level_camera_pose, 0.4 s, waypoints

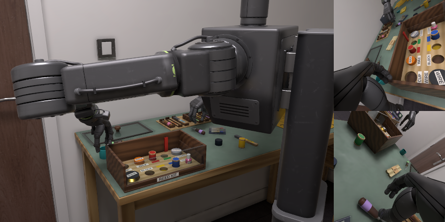R 139 436 1229, -4 100 8, -85 1 -52, 30, tips 12 18 105, 20 61 105, 6 61 105, -8 34 55, -18 33 50. L -204 385 847, -1 100 -4, -28 -4 -96, 53, tips 13 -6 104, 20 -72 105, 6 -72 105, -8 -33 56, -18 -33 49. Base. Camera 500, 0 31 95, 100 0 0
R535609557496600508415501448030t500500500i500500500m500500500r500500500l500500500 L449596462499600496472496404053t500500500i500500500m500500500r500500500l500500500 B500500500

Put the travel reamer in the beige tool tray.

R539609555496600508415501448029 Lm500499500l500500499 B500501500
